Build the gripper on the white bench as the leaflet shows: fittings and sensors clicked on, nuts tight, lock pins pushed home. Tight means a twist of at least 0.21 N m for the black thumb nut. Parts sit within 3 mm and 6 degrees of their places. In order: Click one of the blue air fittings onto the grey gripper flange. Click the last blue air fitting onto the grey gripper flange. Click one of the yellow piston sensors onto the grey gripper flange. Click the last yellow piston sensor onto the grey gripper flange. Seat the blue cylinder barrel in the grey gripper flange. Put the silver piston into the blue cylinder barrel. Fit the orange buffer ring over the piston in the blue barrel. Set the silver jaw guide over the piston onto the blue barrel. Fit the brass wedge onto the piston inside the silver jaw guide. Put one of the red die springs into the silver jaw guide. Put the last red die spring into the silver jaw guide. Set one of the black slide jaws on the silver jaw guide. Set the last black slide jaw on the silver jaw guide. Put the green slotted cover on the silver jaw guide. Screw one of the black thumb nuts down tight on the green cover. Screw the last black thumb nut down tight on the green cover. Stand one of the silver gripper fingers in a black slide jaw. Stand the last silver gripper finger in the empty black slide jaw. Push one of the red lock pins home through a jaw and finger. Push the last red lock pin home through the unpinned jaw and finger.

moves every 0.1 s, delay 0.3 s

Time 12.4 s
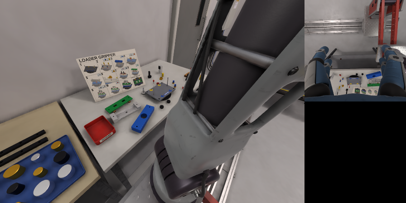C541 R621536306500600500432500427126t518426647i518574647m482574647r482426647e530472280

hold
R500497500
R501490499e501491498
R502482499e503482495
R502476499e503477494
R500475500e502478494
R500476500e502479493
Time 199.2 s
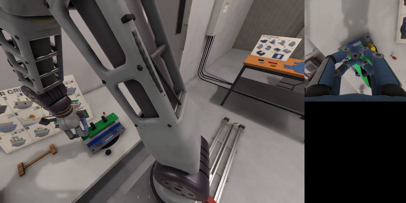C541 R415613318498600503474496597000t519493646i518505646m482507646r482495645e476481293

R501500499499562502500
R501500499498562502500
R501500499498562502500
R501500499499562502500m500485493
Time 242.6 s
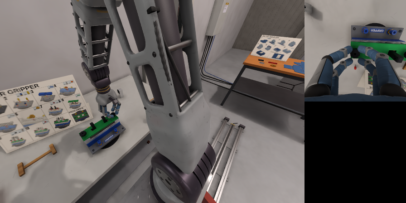C541 R442611349499600500447500415012t518486647i518514647m482514647r482486647e490479304

R500501500500442499500t500502500i500498500m500498500r500502500
R500505500500462500500t500505500i500495500m500494500r500505500
R501509500500485500500t500505500i500495500r500505500
R501507500t500505500i500495500m500494500r500506500
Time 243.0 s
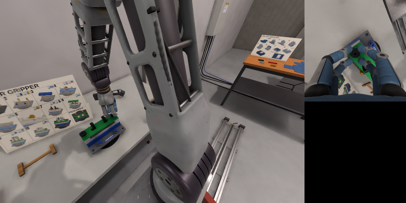C541 R443611349500600501533501405012t518486647i518514647m482514647r482486647e490479304

R500503500500504500500t500501500i500494500m500499500r500506500
R500500500500525500500t500499500r500501500
R500501500500548501500t500505498i500494497m500492497r500507497
R500501500500560501500t500510496i500489494m500485494r500512494
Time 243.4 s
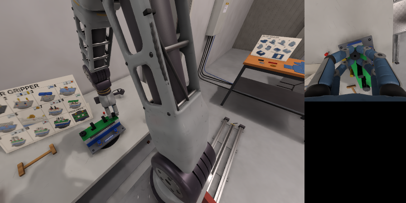C541 R443613349500600501553501415002t518491647i518509647m482509647r482490647e489479305

R500500500500562501500t500513494i500486491m500481491r500516491
R500500500499562500500t500511495i500487493
R500499500499562500500i500488494r500514493
R500499500499563501500r500513494
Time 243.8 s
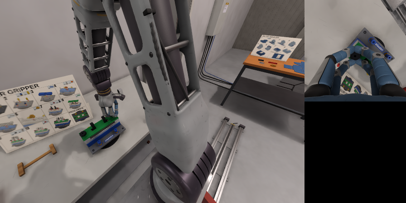C541 R443613348499600501489501401000t519494646i518503645m482505646r482495646e489479305

R501499500500563501500
R501499500500562500500t499509496
R501499500500562500500
R500499500500562501500i500488494
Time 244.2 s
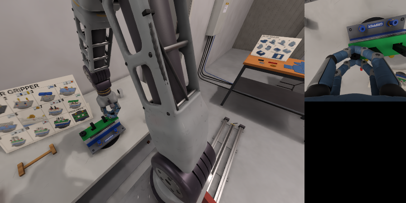C541 R442614348499600500415500447000t519496645i518502644m482504645r482497645e488480305

R500499500500563501500m500485493
R501499500499563501500r500513494
R501499499499562501500
R500499499500562500500t499509496i500487494
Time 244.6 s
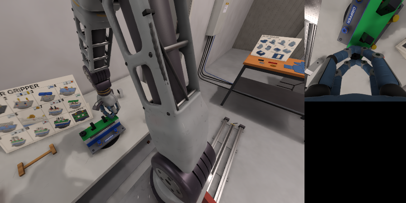C541 R443614349500600501406499533000t519496646i518503645m482504645r482497645e488480305

R500499500500562500500t499509495m500484492
R500499500500563501500
R500499499500563501500
R500499499500562501500
